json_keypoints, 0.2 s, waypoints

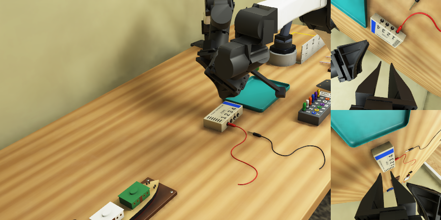R 415 103 87, 51 35 -78, -19 94 30, 23. L 491 183 124, 1 -77 -64, 87 32 -38, 24. Camera 1193 852 629, -52 -70 -49, -77 63 -8
{"right": {"points": [353.4, 60.5, 181.0, 418.9, 82.6, 80.5, 410.6, 123.2, 93.4]}, "left": {"points": [490.8, 274.6, 201.5, 510.5, 189.8, 116.1, 472.4, 175.5, 132.8]}}

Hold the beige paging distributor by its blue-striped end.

{"right": {"points": [351.5, 73.9, 185.2, 421.0, 68.9, 78.6, 404.2, 150.1, 97.9]}, "left": {"points": [491.0, 274.7, 201.7, 510.7, 189.8, 116.3, 472.5, 175.5, 133.0]}}
